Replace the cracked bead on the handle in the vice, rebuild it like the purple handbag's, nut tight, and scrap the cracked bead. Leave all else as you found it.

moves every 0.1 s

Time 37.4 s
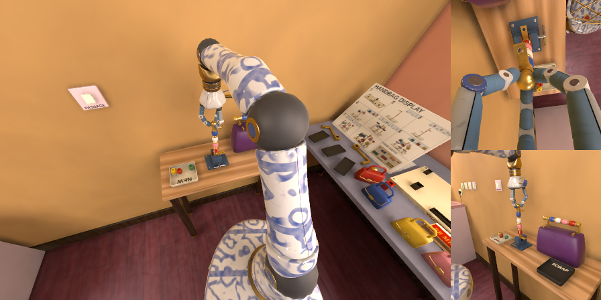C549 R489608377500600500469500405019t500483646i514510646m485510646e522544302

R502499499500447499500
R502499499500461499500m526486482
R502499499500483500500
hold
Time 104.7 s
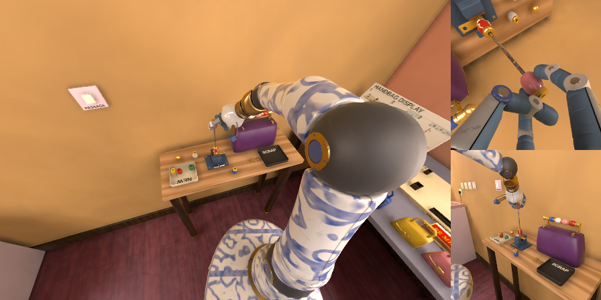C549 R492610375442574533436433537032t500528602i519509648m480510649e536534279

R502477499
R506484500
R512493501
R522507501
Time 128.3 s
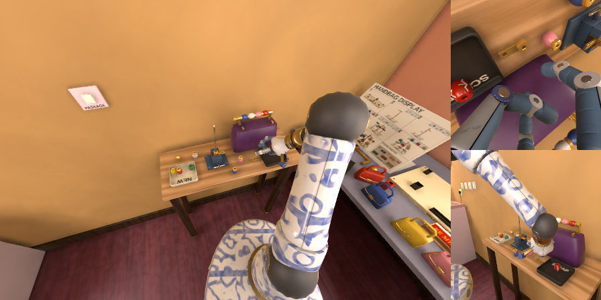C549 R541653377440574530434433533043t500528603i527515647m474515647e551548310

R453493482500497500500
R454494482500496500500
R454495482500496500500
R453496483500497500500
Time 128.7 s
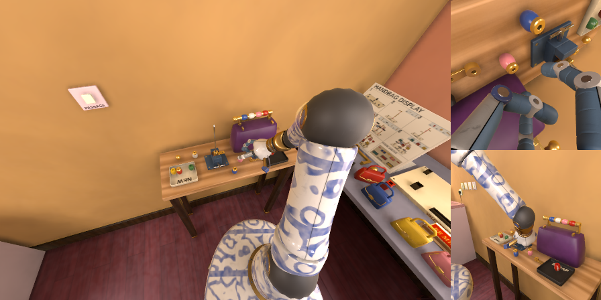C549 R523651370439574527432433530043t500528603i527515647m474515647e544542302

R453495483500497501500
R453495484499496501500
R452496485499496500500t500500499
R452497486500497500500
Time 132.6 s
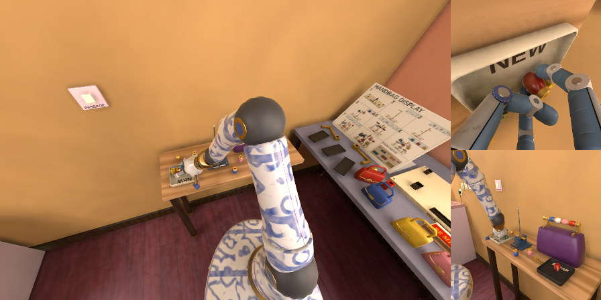C549 R450667357435574517428433519033t500528602i520511649m481510649e517552311

hold
Rm506498498
hold
R501499500
R501490500
R501480500
R501471500499501500500
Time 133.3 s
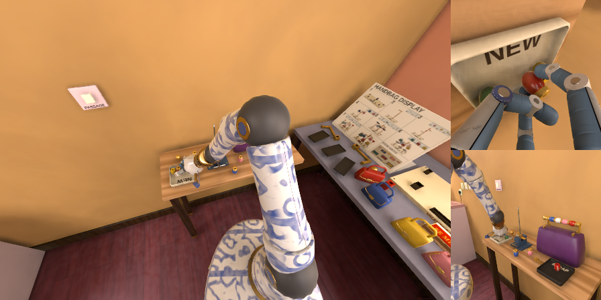C549 R450663357435574517428433519032t500528602i520510648m481510649e518549309

R502465500
R508459503500503500500
R515456506500504500500
R520456507499505500500
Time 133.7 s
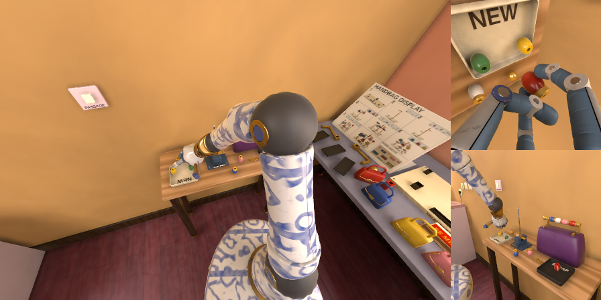C549 R454646359436574520429433522032t500528602i520510648m481510649e523541297

R523457508499505500500
R525458509500505500500
R526460510500505500500
R528462511500504500500
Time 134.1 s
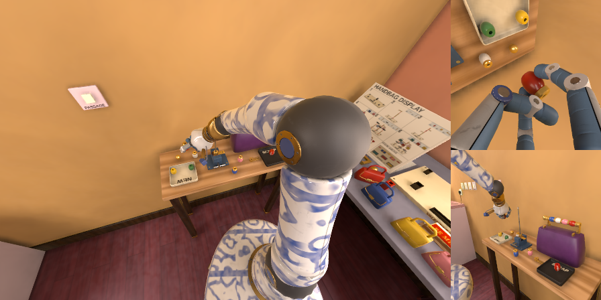C549 R465627363438574525431433528032t500528602i520510648m481510649e529535284

R531463512500504500500
R532465512500505500500
R533466513500505500500
R533470514500505500500
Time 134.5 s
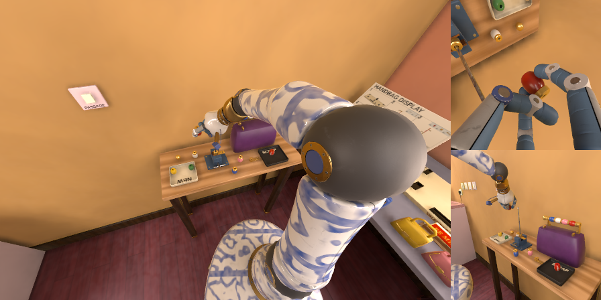C549 R479611369440574529433433533032t500528602i520510648m481510649e534533277

R533475515500504500500
R527485514500503500500
R519494512500503500500
R510502508
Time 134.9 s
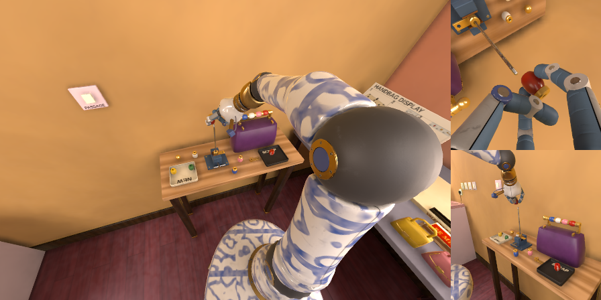C549 R490604374441574532435433536032t500528602i520510648m481510649e536533277

R503507502
R501506500
hold
hold
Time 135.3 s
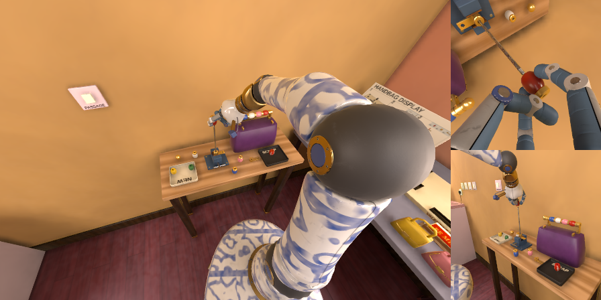C549 R492606375441574533436433537032t500528602i520510648m481510649e536533278

hold
hold
R500501501
R501502501
R501503500
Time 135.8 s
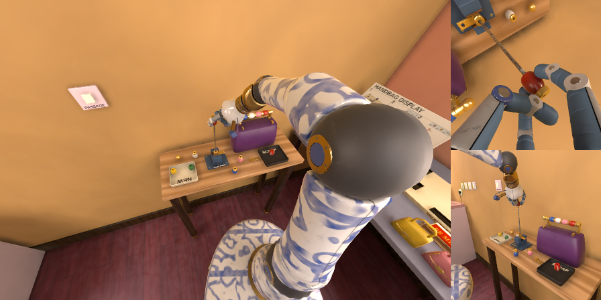C549 R492607376441574533435433537032t500528602i520510648m481510649e536533278

R500504500
R500504500
R500503500
hold
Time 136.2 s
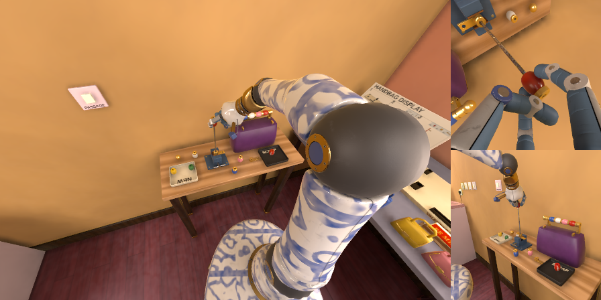C549 R492608376441574533436433537032t500528602i520510648m481510649e536534279

hold
hold
R500508500
R500515500
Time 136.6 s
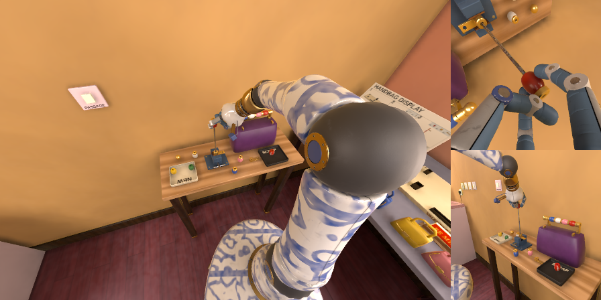C549 R492611376441574533435433537032t500528602i519509648m481510649e535534279

R500516500
R500513500
R500515500
R500519500
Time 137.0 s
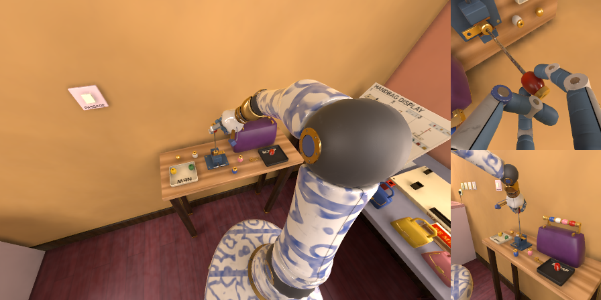C549 R492618376441574533436433537032t500528602i519509648m481510649e535534282

R500526500
R500531500
R500533500
R501532501
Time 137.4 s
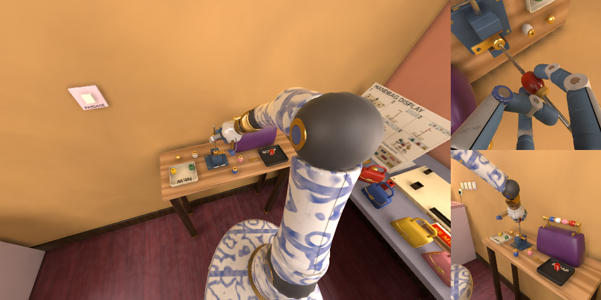C549 R492632375441574532436433537032t500528602i519509648m481510649e534536288

R501532501e494507518
R500532500e494508519
R500530500
R500525500
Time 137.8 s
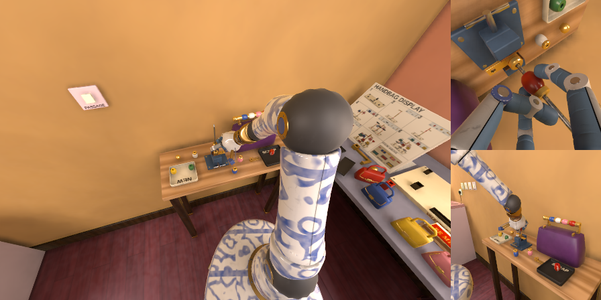C549 R492645375441574532435433537032t500528602i520509648m481509649e532540297

R500518500
R500511500
R500505500
hold
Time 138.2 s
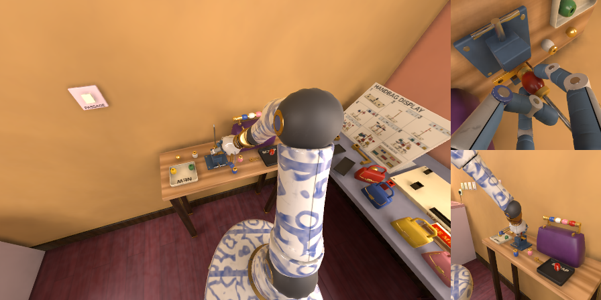C549 R492650375441574532435433537032t500528602i520509648m481509649e532542301

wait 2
Ri504502500m496502500
Ri504502499m496502499
hold
Ri504503500m496503500
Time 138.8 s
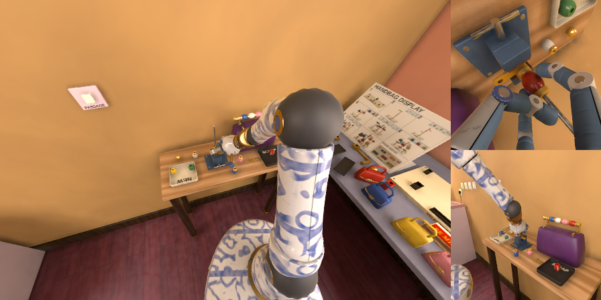C549 R492650375441574532435433537037t500528602i523511648m478511648e532542301

Ri504504500m496503500
Rm497503499
Ri501502499
hold
Ri500501499
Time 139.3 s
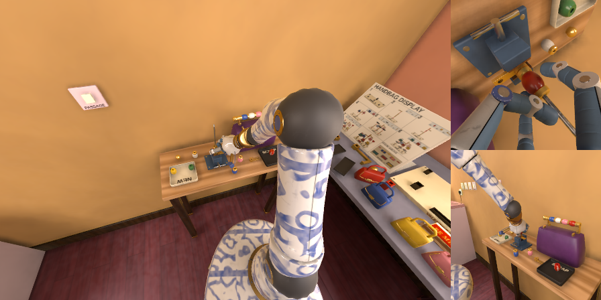C549 R492649375441574532435433537043t500528602i526515647m474514647e532542301

hold
Rm500501500
hold
R502499499
R510498495
R519498490
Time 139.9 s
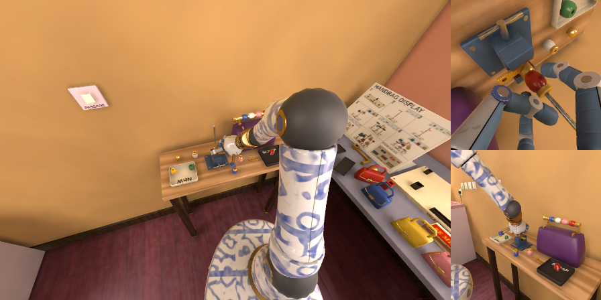C549 R494649374441574532435433537043t500528602i526515647m474515647e533541300

R530498486
R537499487
R543503495501500499500
R544509505
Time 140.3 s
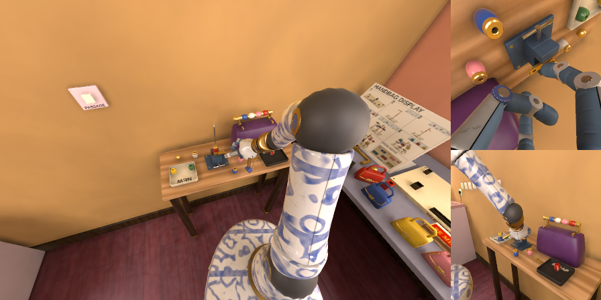C549 R512650371442574533435433536043t500528602i526515647m474515647e538540297

R539515511
R529518512
R517518509
R506515504
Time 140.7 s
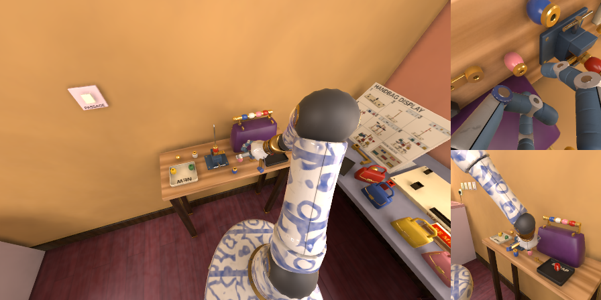C549 R522657375441574533435433536043t500528602i526515647m474515647e543545306

R501509501
hold
hold
hold
R500506500
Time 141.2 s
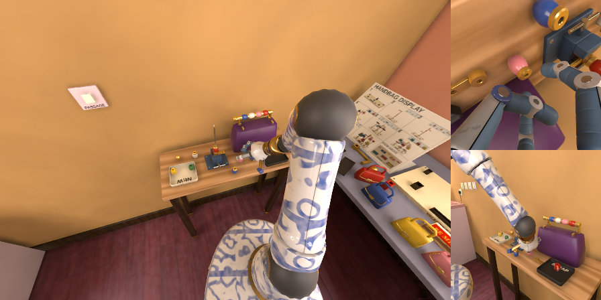C549 R522659375442574533435433536043t500528602i526515647m474515647e543546308

R500513500
R500517500
R500517500
R500514500
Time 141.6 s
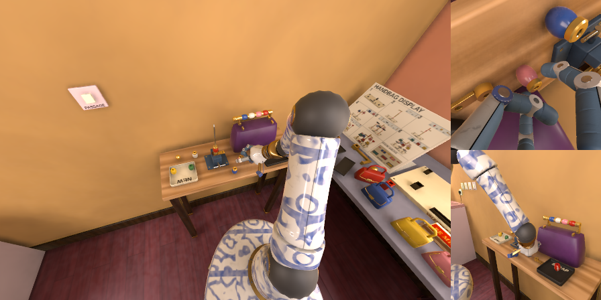C549 R522665375442574533435433536043t500528602i526515647m474515647e544550313

R500511500499500500500
R500505500
hold
hold
Ri497498501m504498501
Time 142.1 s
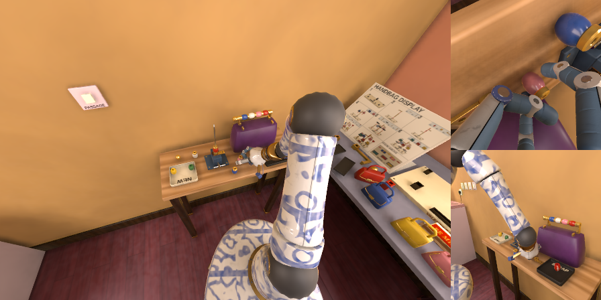C549 R522668375442574532435433537043t500528602i526515647m474515647e545551315

R500500500m503498501
Ri496498501m503498501
Ri496498501m504498501
Ri496498500m504497500
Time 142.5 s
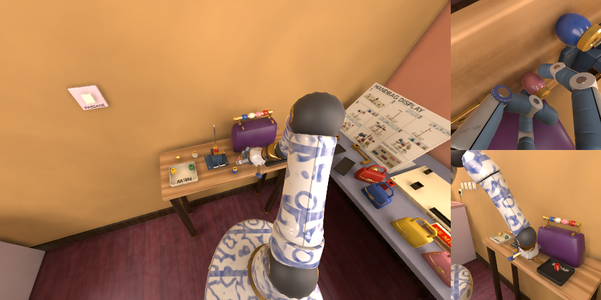C549 R522668375442574532435433537038t500528602i523513648m478513648e545551315

Ri495497500m505497500
Ri495497500m506496499
Ri495497499m506497498
Ri494497498m506497498
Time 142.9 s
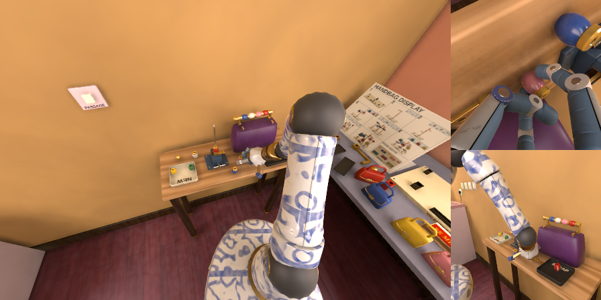C549 R522668375442574532435433537033t500528602i520511649m481510648e545551315

Ri493497498
hold
hold
R500490500
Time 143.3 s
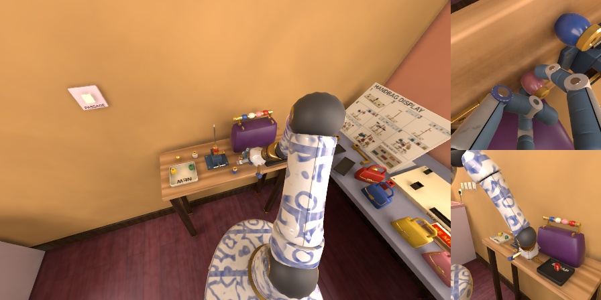C549 R522668375442574532435433537032t500528602i519510648m480510648e545551315

R500479499
R496467498
R492458497500500499500
R489453496
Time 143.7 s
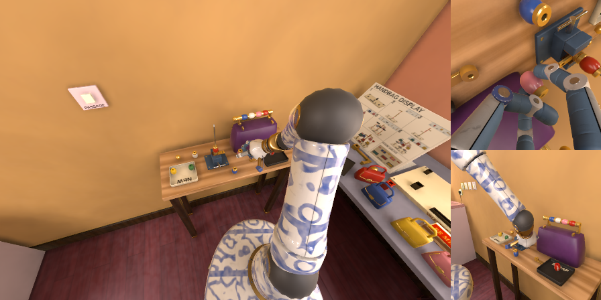C549 R520652374443575533435434537032t500528602i519509648m480509648e542544304

R487452495
R485453495
R482452495
R480453496
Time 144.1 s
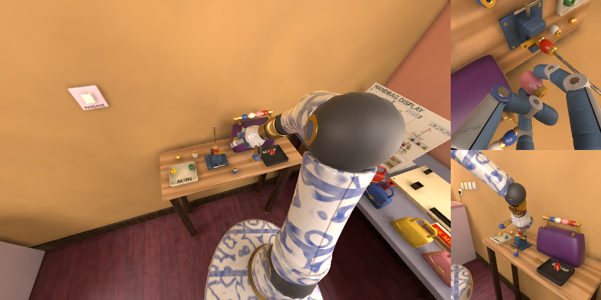C549 R513631372443575533434434537032t500528602i519509648m480509648e539536288

R479454496
R477456497
R475457500
R472461504
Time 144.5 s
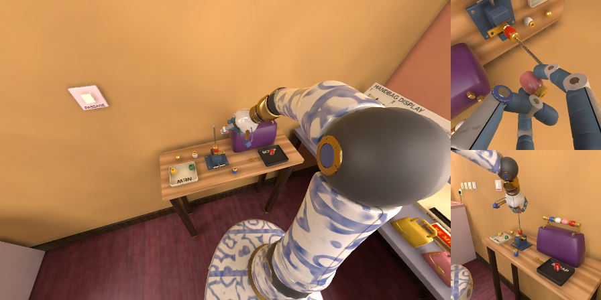C549 R504613371443575533434434537032t500528602i519509648m480509648e538533276

R470468506
R474479508
R480490509
R489500506500500502500
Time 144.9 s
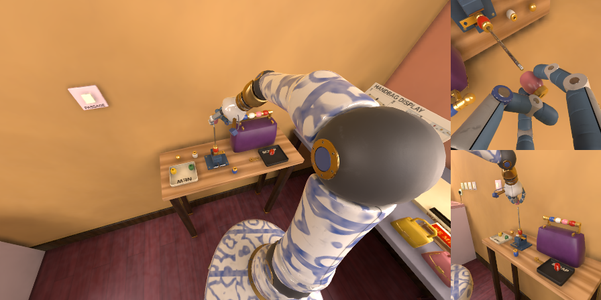C549 R492604375443575533434434537032t500528602i519509648m480509648e536533276

R496506502
R500506500
hold
hold
hold
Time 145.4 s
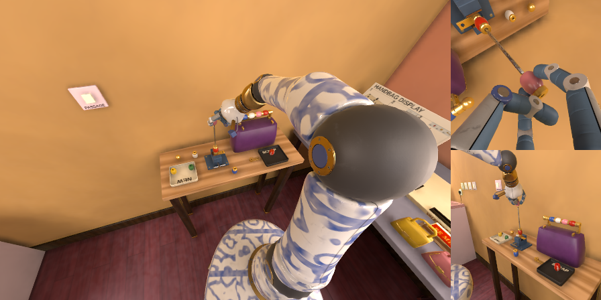C549 R492606375442574533435433537032t500528602i519509648m480509648e536533277

hold
R500500500
R500502501
R500503501
R500504500
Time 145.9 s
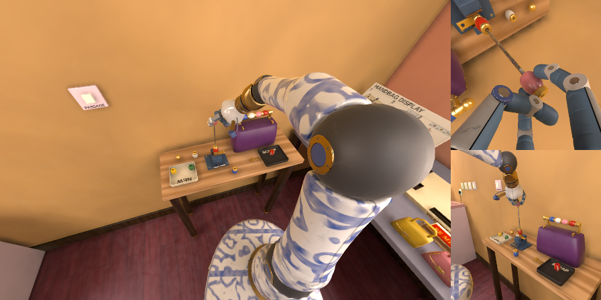C549 R492607375442574533435433537032t500528602i519509648m480509648e536533278

R500504499
R500504500
hold
hold
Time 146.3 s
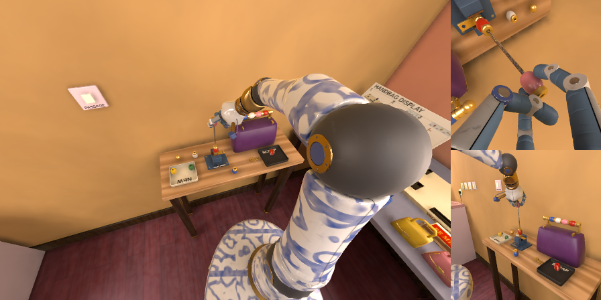C549 R492608375442574533435433537032t500528602i519509648m480509648e536534278

hold
R500507500
R500514500
R500515500
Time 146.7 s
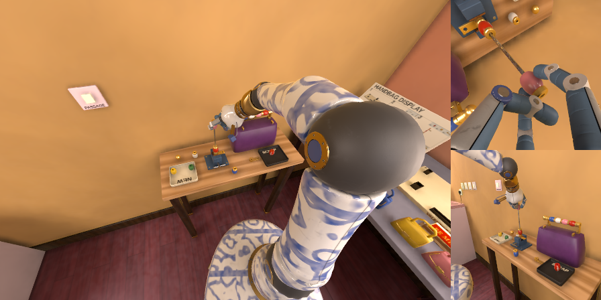C549 R492612375442574533435433537032t500528602i519509648m480510648e536534279

R500513500
R501514500
R501518500
R500523500
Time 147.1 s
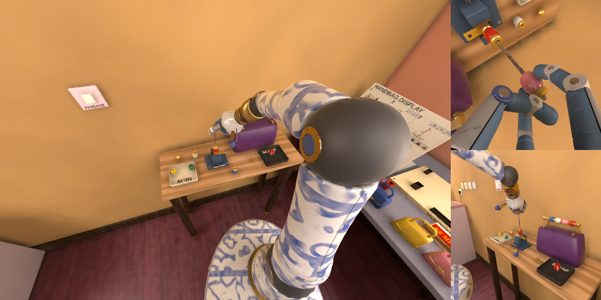C549 R492619376442574533435433537032t500528602i519509648m480510649e535534282

R500529500
R500531500
R500530500
R501528500e495505516
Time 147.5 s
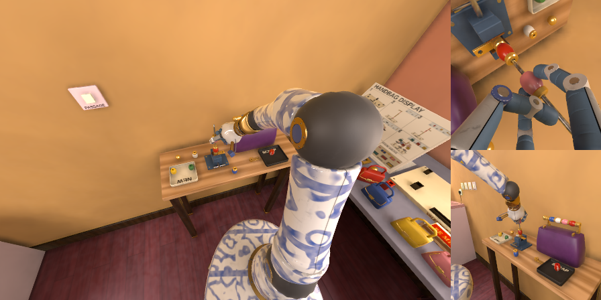C549 R492633375442574532435433537032t500528602i519509648m480509649e535537289

R501524500
R500517500
R500510500
R500504500
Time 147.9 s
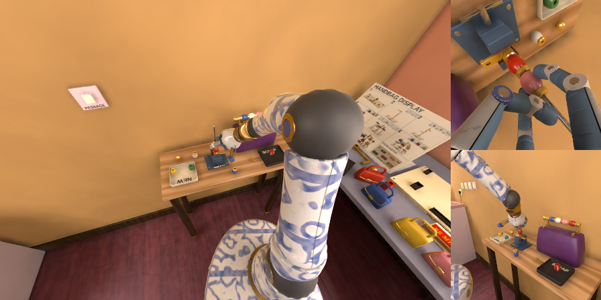C549 R492640375442574532435433537032t500528602i519509648m480509648e533539294

hold
hold
hold
Ri504502500m495503500
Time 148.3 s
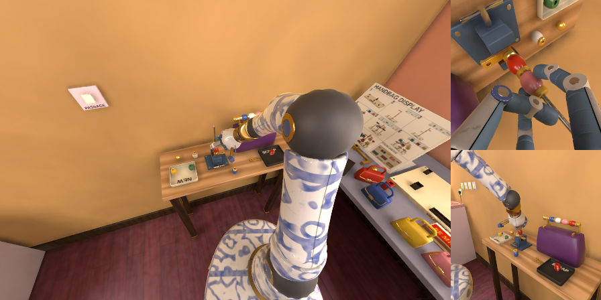C549 R492640375442575533435433537032t500528602i519509648m480509648e533539294

Ri504502499m496502499
hold
Ri504503499m496503499
Ri504504500
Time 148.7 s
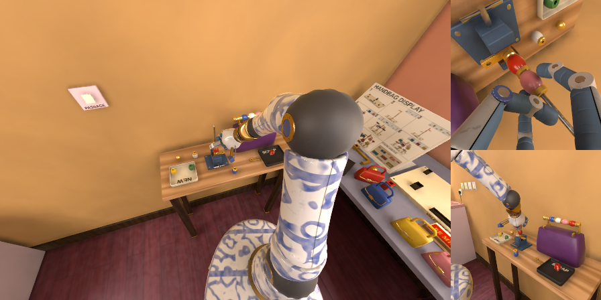C549 R492640375442575533435433537039t500528602i523511647m475512647e533539294

Rm498503500
Ri502503500m499502500
hold
Ri501501499m500501499
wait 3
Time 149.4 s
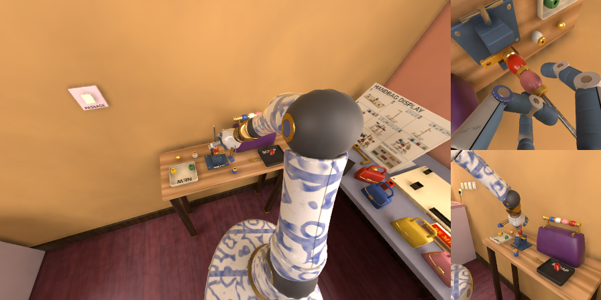C549 R492640375442575533435433537043t500528602i526515647m474515646e533539294

R510499494t500488520i493496500m507496500
R519498488t500453542i497498500m502499500
R521496485500501498500t500454538i498499500
R517497482498501496500t500462523
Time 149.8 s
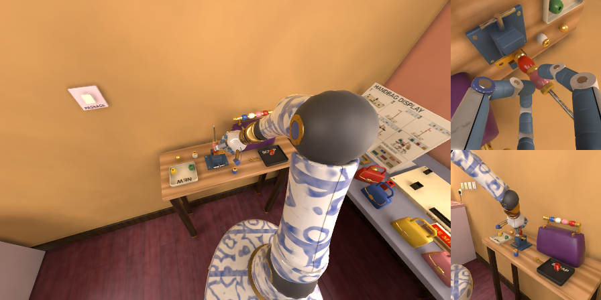C549 R498639371443575533435434537023t500494639i523513647m477513646e535537290

R504499477496502494500t500480508
R489502473494503491500t500489504
R473505473492504489500
R462508479491505487500
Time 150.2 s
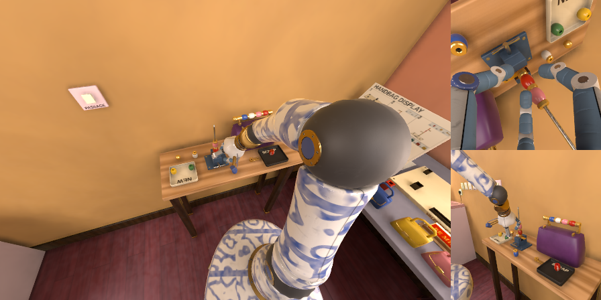C549 R495640360454584529429446545038t500473647i523513647m476514646e534534281

R455510492491505487500
R453511506491505487500
R456512520490505487500
R461511531490506487500e451526537
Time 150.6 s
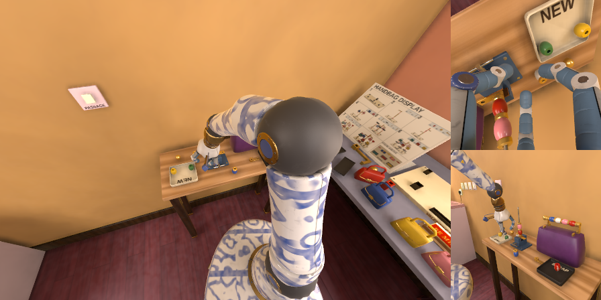C549 R475645362474595519424468556038t500473647i523513647m476514646e521539290

R466511539490506487500
R471511543490505487500
R479512541491505489500
R487513533493504492500
